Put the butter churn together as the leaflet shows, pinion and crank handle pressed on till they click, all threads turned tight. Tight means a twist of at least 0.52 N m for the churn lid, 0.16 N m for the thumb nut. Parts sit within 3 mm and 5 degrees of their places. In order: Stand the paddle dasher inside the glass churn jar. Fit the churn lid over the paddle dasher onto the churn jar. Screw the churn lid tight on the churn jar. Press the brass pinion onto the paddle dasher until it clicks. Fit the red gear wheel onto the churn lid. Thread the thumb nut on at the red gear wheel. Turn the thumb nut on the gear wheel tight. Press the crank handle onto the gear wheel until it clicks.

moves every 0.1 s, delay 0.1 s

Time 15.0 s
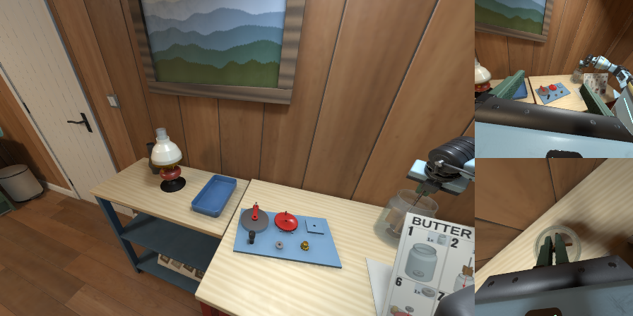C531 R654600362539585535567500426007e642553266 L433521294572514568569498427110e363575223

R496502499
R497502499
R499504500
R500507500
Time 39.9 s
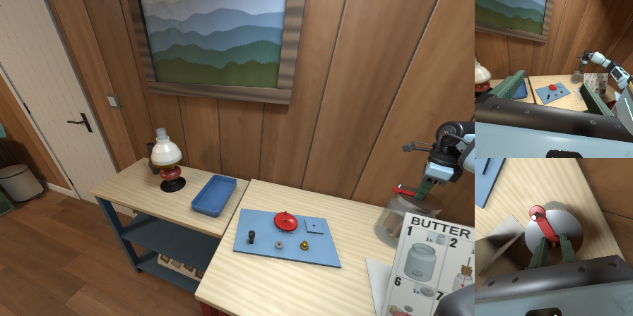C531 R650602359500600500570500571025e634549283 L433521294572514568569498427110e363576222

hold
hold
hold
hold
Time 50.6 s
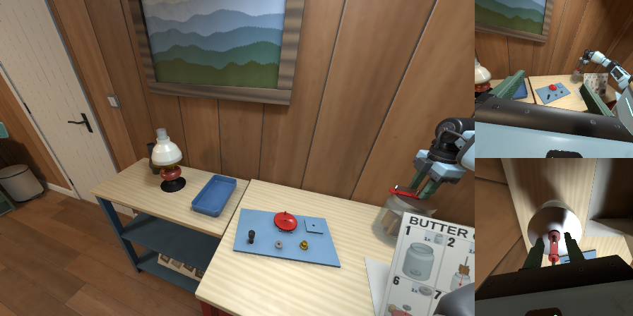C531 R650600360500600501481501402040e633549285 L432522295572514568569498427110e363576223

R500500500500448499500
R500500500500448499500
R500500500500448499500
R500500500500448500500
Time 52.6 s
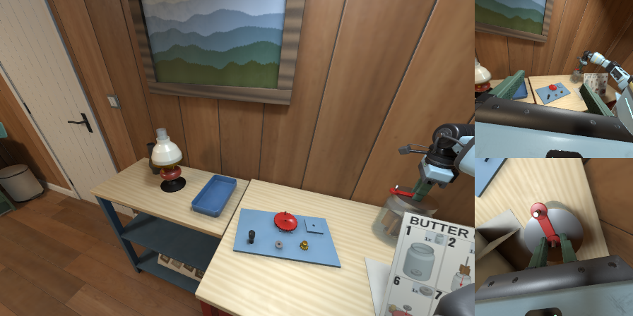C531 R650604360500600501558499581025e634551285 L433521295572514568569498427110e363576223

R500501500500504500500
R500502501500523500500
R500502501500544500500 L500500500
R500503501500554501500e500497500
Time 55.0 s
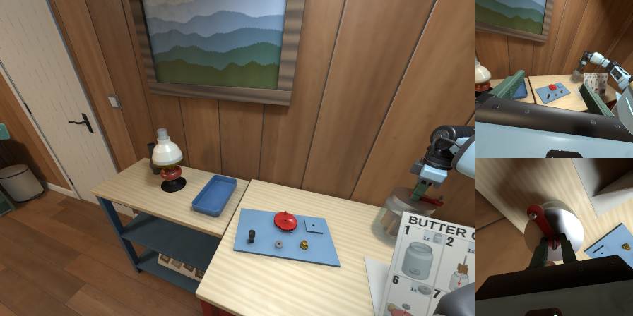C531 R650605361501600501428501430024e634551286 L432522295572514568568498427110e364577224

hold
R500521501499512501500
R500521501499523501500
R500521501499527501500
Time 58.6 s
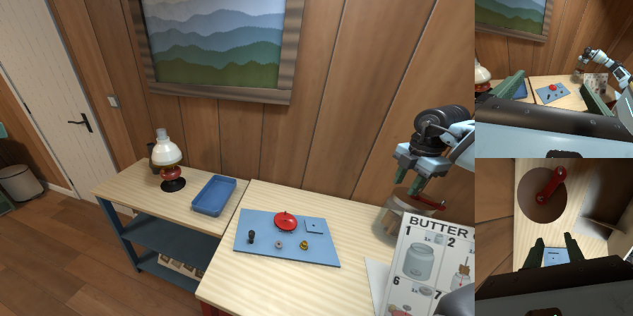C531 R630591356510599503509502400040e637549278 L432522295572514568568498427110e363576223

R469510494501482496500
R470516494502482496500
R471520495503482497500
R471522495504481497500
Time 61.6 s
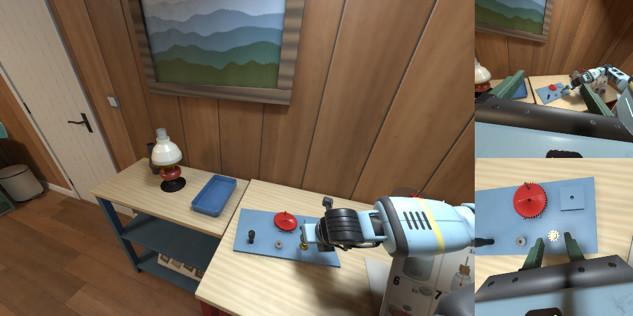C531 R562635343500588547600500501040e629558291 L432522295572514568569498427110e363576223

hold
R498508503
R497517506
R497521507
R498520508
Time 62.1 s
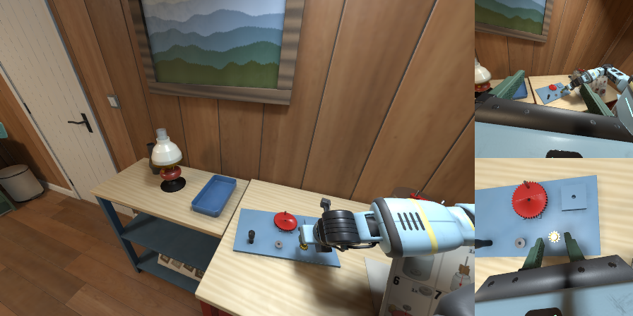C531 R561638344500588547600500501040e627559293 L432522295572514568569498427110e363576223

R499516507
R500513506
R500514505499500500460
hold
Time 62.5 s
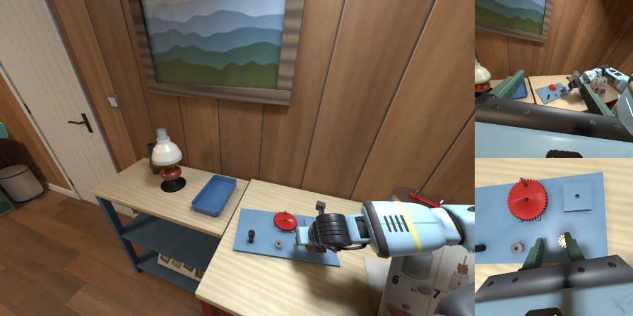C531 R560643348500588548600499500041e625561296 L432522295572514568569498427110e363576224

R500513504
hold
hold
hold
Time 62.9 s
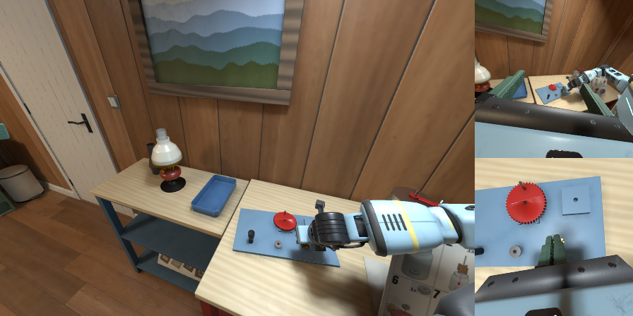C531 R561643349502587549600498500000e624561296 L432522295572514568569498427110e363576224

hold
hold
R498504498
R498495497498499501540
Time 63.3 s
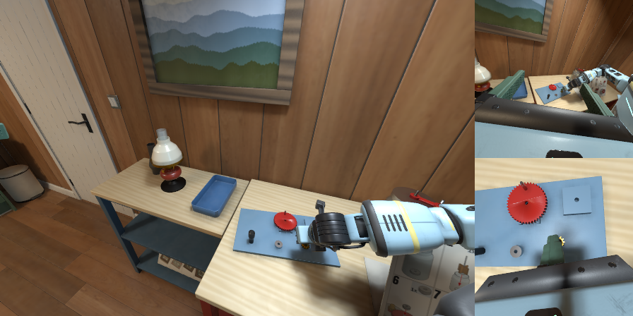C531 R561643349501587549600499500000e624561296 L432522295572514568568498427110e363576224

R498487494
R500481489500500501500
R501483486
R501488488e505493495
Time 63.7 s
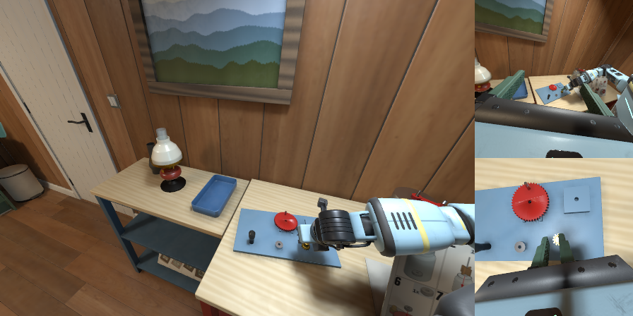C531 R560638345500588547600500501027e627560293 L432521295572514568568498427110e363576223

R500494494
R500498498
hold
hold
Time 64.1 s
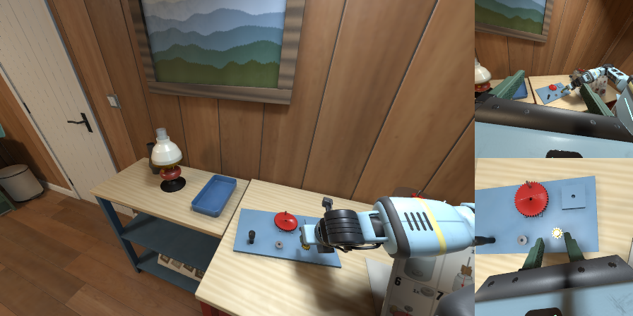C531 R561634341500588547600500501040e628557291 L433521294572514568569498427110e363576223

hold
hold
R499502500
hold
hold
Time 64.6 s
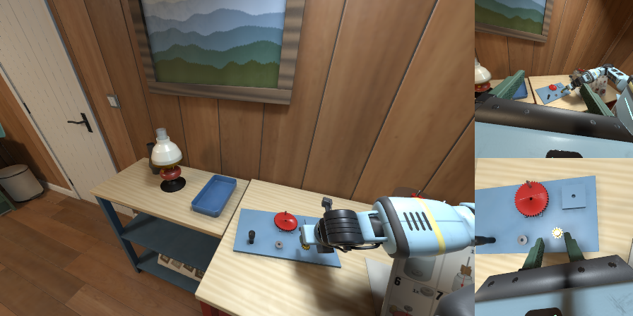C531 R560634341500588547600500501040e628558291 L433521294572514568569498427110e363576223

hold
R503509504
R504517508
R504521511
R503520511
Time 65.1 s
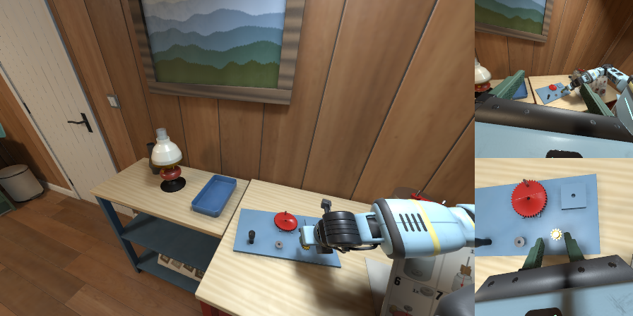C531 R561638343500588547600500501040e628559292 L433521295572514568569498427110e363576223

R501517509
R500514507
R500507504
hold
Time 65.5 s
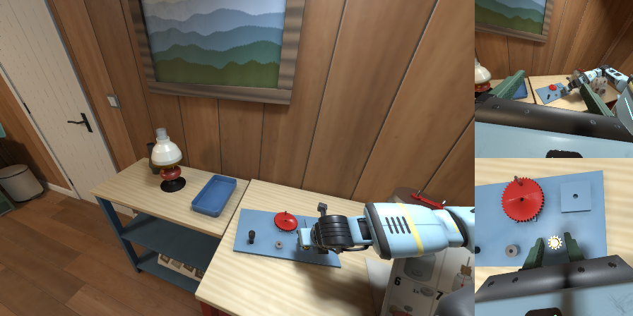C531 R562646347500588547600500501040e625561294 L433521294572514568569498427110e363576223

R500500500
R500500500500500500460
hold
hold
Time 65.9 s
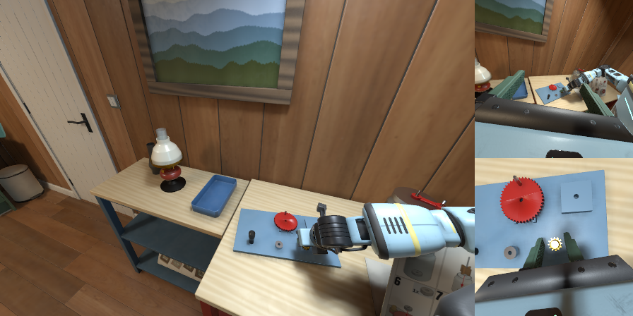C531 R562646348500588547600500501032e625562295 L433521294572514568569498427110e363576223

hold
hold
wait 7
R503485500500501500500
R509470500500503500500
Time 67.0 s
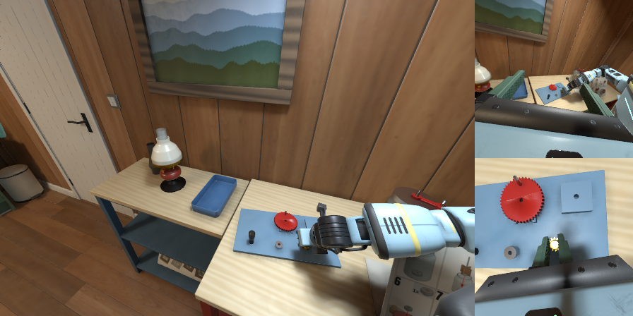C531 R562646348500588547600500501017e625562295 L433521295572514568569498427110e363576223

R520462501500507500500e516483482
R531460502500510500500e518483477
R536458503500512500500
R537459503499513500500
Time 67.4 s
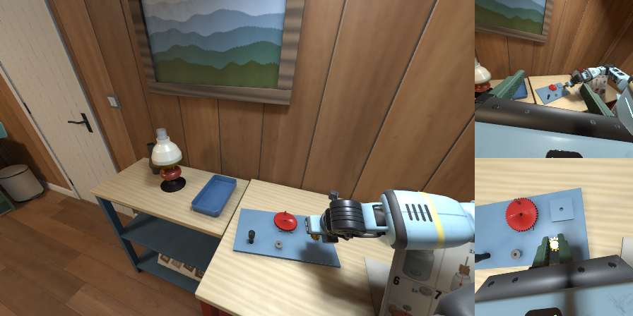C531 R570631349504588548600500492017e631556288 L432521295572514568568498427110e363576223

R536458504500512500500
R536458503500512500500
R536459503500512500500
R536459503500512500500
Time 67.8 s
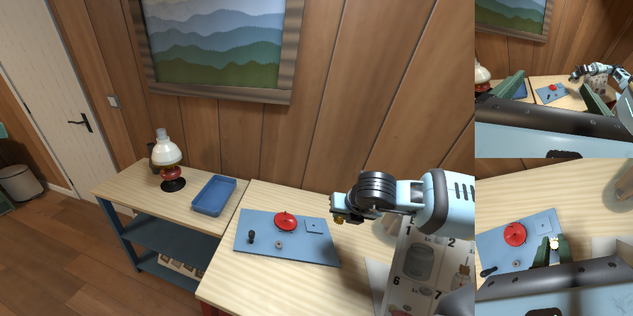C531 R586613350512588546596500473017e638553276 L432522295572514568568498427110e363576223

R537460503500513500500
R540463503500513500500
R545469504500513500500
R549477505500513500500
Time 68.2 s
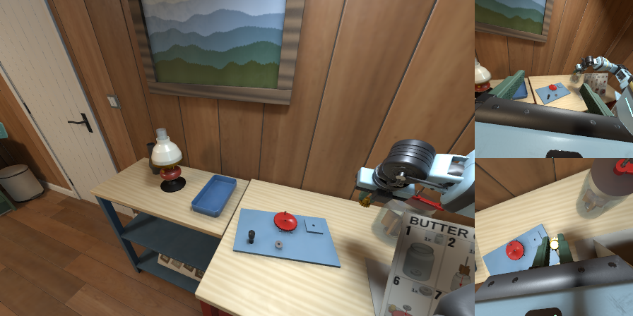C531 R603596351520588542590501456017e641551269 L432522295572514568568498427110e363576223

R552487505500513500500
R554495505500513500500
R555500505500513499500
R552501505500512499500
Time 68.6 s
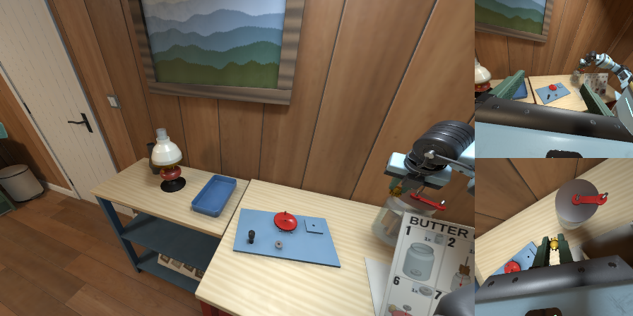C531 R625589354528589537579501439017e643552264 L432522295572514568568498427110e363576223

R543501504500510500500
R531500503501507500500
R516500502
R505500500
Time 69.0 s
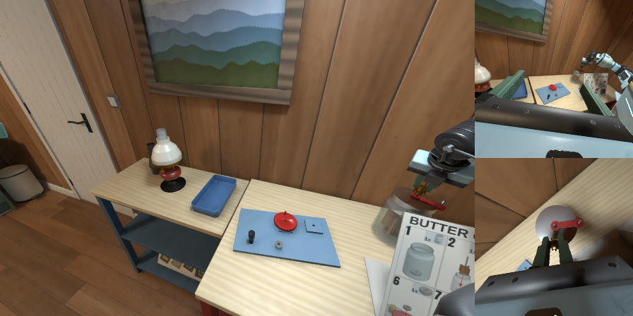C531 R644589355533588533569501428017e643552263 L432522295572514568569498427110e363576223

hold
hold
hold
hold
R507501508
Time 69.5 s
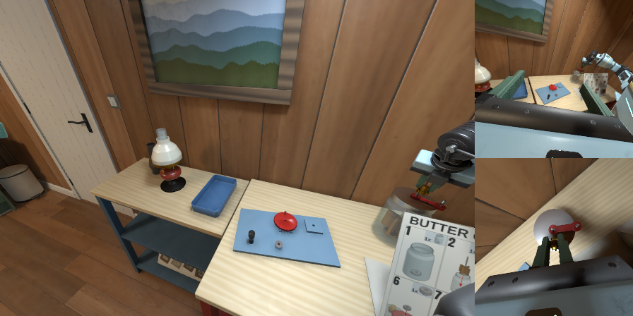C531 R645590355534588533569501427017e643552263 L432522295572514568569498427110e363576223

R513502516
R513502517
R511502513
R506504506
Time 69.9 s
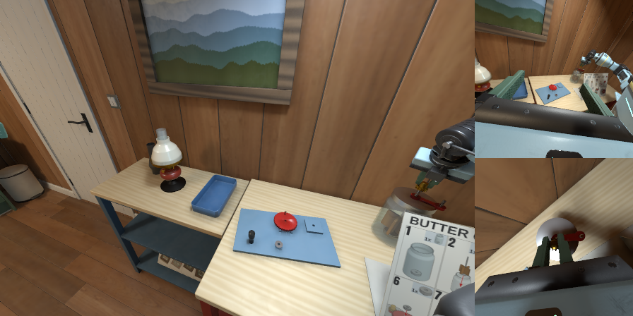C531 R650590361534588533569501427017e642551267 L432522295572514568569498427110e363576223

R502507501
R500508500
R500507500
R500506500
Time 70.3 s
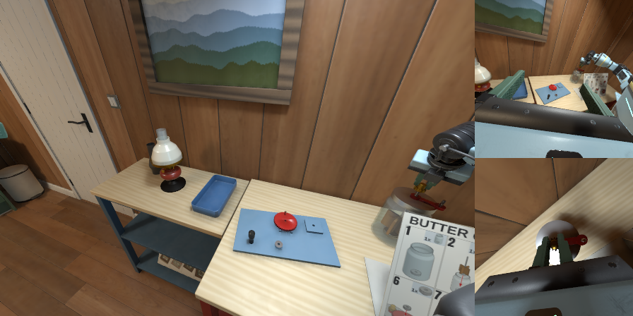C531 R651593362534588533569501427017e642551268 L432522295572514568569498427110e363576223

R500505500
R500503500
hold
hold
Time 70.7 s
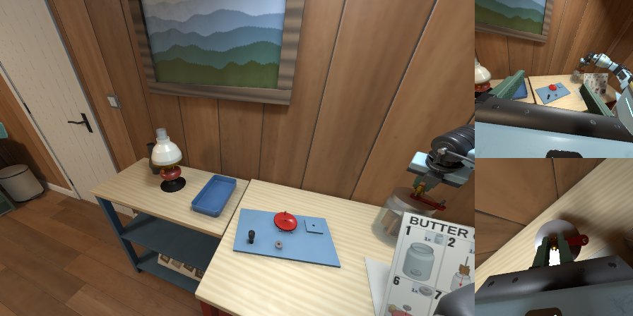C531 R651595362534588533569501427017e642552268 L432522295572514568569498427110e363576223

R500503500
R500506500
R500507500
R500507500
R500506500
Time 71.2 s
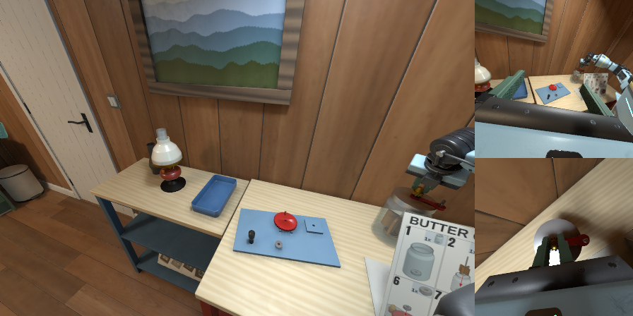C531 R651597362534588533569501427017e642552268 L432522295572514568569498427110e363576223

R500506501
R500507501
R501509501
R501512501
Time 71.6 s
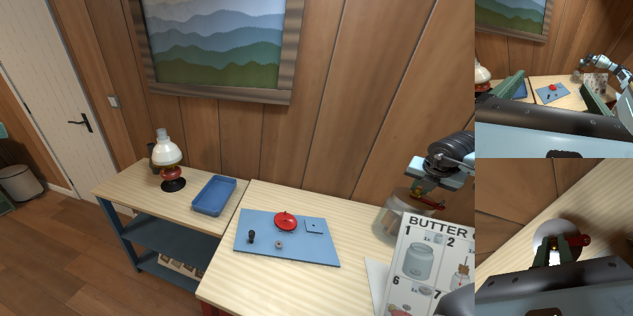C531 R651598363534588533569501427017e642552268 L432522295572514568569498427110e363576223

R501514501
R501516502
R502518502
hold
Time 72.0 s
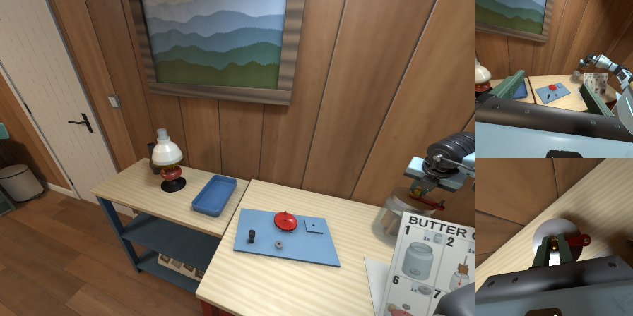C531 R651599363535587534569501427017e642552268 L432522295572514568568498427110e364576224

hold
hold
R501513502
R501509501
R500505501
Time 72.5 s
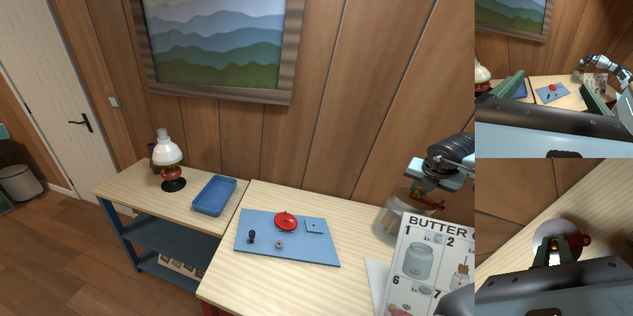C531 R652599363535587534569501427017e642552268 L432522295572514568568498427110e364576224

R500501501498500501517
R500501501499500501500
R500501500
hold
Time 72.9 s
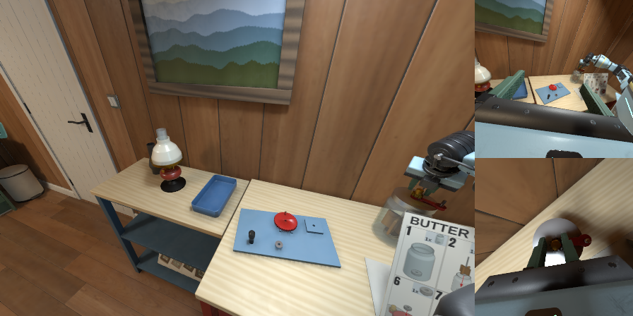C531 R651599362534588533569500428034e642552267 L432522295572514568569498427110e363576223

R499497499
R499485500
R495474501500498500540
R478477502500494500540
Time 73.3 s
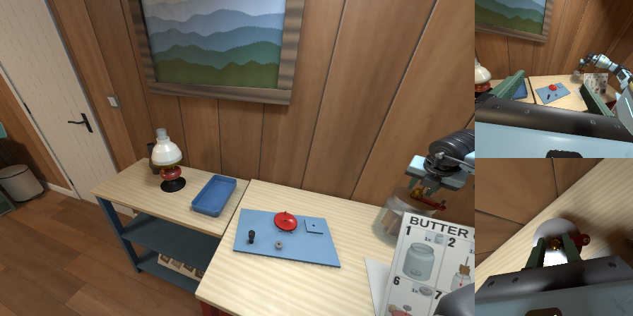C531 R651596362534588533569501427034e642552268 L432521295572514568569498427110e363576223

R460489503500490500540
R452506504500488499540
R451519504500488499540
R452526504500487500528
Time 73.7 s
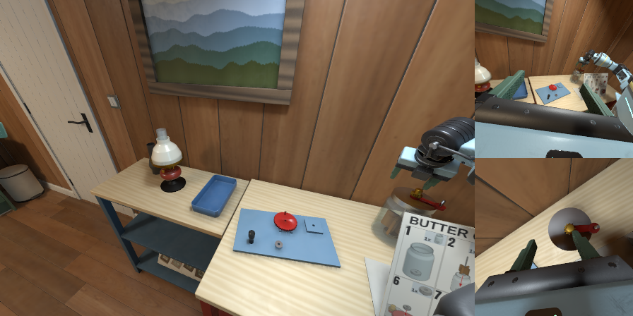C531 R637591363530588537578501437078e641551269 L432522295572514568569498427110e363576223

R453526504500487500500
R453526503500488500500
R451526503501488500500
R451527503501488500500
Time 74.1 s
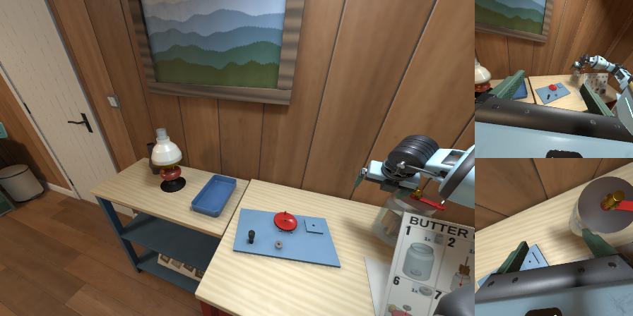C531 R616602365523588542588500453106e639552273 L432522295572514568569498427110e363576223

R452527503500487500500e490501520
R452527503500487500500
R452525504501488500500
R452526503500488500500
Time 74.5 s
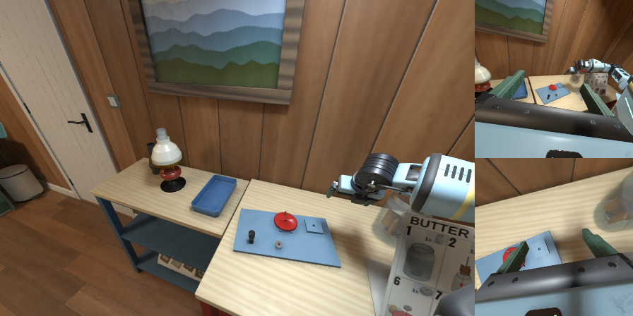C531 R594613366514587547595500470106e635553281 L432521295572514568569498427110e363576223

R451526503500487500500
R452526503500487500500
R452527502500488500500
R452526502501488500500
